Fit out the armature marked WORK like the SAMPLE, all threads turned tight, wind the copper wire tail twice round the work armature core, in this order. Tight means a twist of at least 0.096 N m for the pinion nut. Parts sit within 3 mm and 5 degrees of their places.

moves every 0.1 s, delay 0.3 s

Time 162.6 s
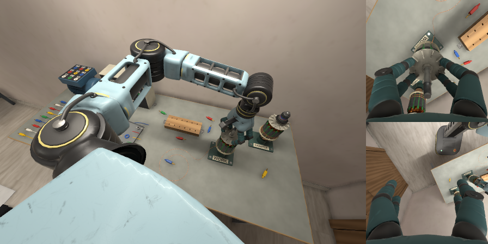C554 R609513208500600500426500567112t519434631i519566631m481566631r481434631e565495157 L548612318500600500453500588046t518532631i519470631m481469631r481532631e475551341 E542554

L498488500i500499500
L498477500i500498500m500499500
L498467500
L499460499
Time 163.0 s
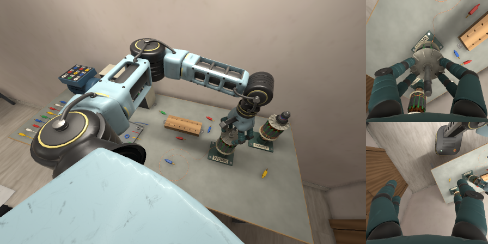C554 R609513208500600500426500567112t519434631i519566631m481566631r481434631e565495157 L548611318500600500453500588046t518532631i519470631m481469631r481532631e475551341 E542554

L499459499
L499466499t500501501
L499476500
L499487500
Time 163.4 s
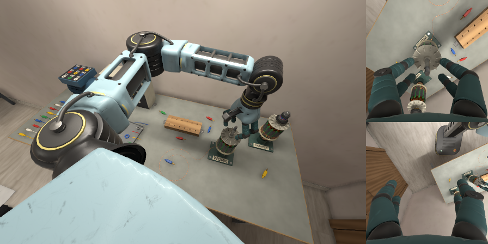C554 R609513208500600500426500567112t519434631i519566631m481566631r481434631e565495157 L548598318500600500453500588047t518532631i519468631m481468631r481532631e475545341 E542554

hold
hold
hold
Li500499501m500499501r500501501
